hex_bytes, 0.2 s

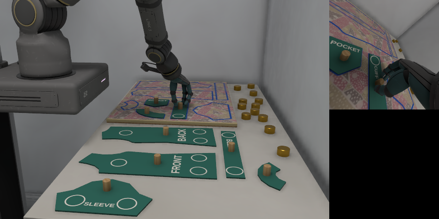R 51 328 1088, 0 100 0, 72 0 69, 24, tips 13 21 104, 18 58 105, 3 57 105. Base. Camera 365, 0 31 95, 100 0 0

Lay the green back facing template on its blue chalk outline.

7B67E37288007FC83AB2B8008008008017F1800800800800800800800
